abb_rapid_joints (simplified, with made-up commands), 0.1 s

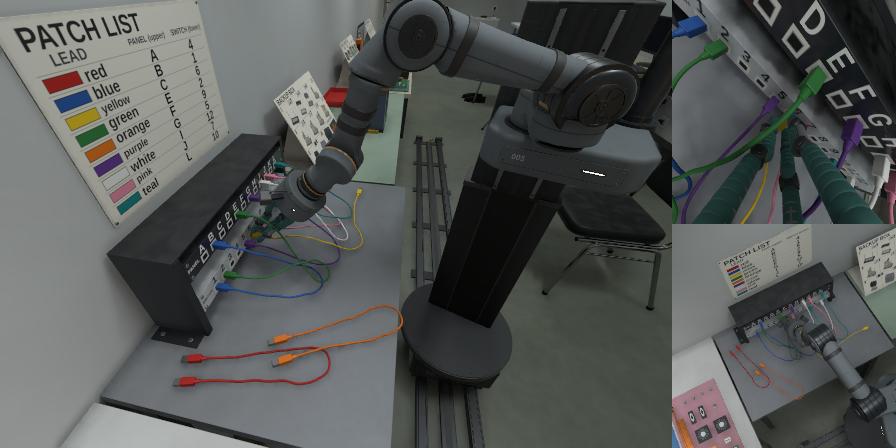R joints -8 71 66 95 21 -28 90, 457 -508 87, 22 -64 -73, 25 -69 68, 17. Torso joints 830. Base. Camera 843 -49 576, -66 -41 -63, -52 86 -1
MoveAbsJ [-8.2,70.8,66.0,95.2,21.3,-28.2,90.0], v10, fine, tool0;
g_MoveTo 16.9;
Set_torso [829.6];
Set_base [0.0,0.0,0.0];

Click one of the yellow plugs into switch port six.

MoveAbsJ [-7.2,69.9,67.2,92.8,21.2,-28.7,90.0], v100, fine, tool0;
g_MoveTo 0.0;
